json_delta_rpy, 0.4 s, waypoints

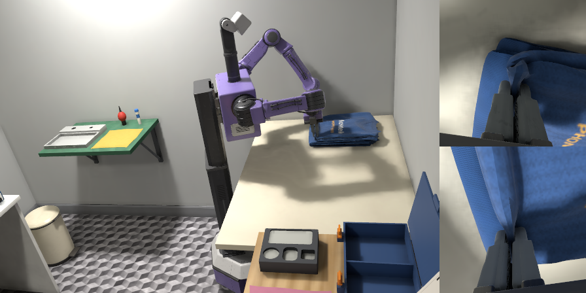R 434 30 68, 7 -3 -100, 96 -28 8, 8. L 489 216 69, 7 -2 -100, 96 -28 7, 8. Base. Camera -32 -1885 1068, -2 89 -45, 98 -6 -17

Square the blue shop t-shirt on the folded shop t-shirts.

{"right": {"position": {"x": -7.7, "y": 2.3, "z": 0.3}, "rotation": {"roll": 0.6, "pitch": 1.8, "yaw": 0.0}, "grip": 0.38}, "left": {"position": {"x": -7.6, "y": 2.3, "z": -0.2}, "rotation": {"roll": 0.6, "pitch": 2.0, "yaw": -0.4}, "grip": 0.38}, "base": {"forward": 0.2, "left": 0.0, "turn_left": 0.0}}
